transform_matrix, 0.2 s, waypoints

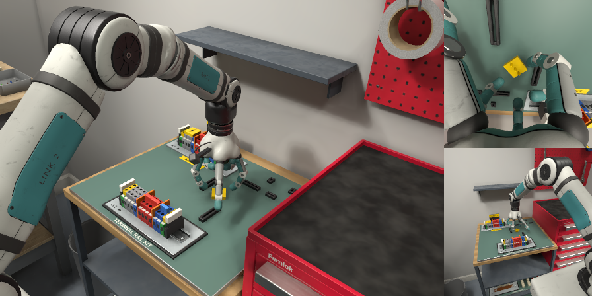R 691 100 48, 0 0 -100, 80 60 0, 102, tips 0 -124 124, 35 -11 146, 16 22 108, -16 22 108, -35 -11 147. Base. Camera 4 -411 650, 70 51 -50, 61 -80 3
matrix: -0.597 0.802 0.000 0.691 0.802 0.597 0.000 0.100 0.000 0.000 -1.000 0.048; gripper: 0.102; thumb: 0.000 -0.124 0.124; index: 0.035 -0.011 0.146; middle: 0.016 0.022 0.108; ring: -0.016 0.022 0.108; little: -0.035 -0.011 0.147
base: 0.000 0.000 0.000

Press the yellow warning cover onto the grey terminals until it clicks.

matrix: -0.595 0.804 0.003 0.690 0.804 0.595 -0.001 0.100 -0.003 0.002 -1.000 0.048; thumb: 0.000 -0.123 0.125
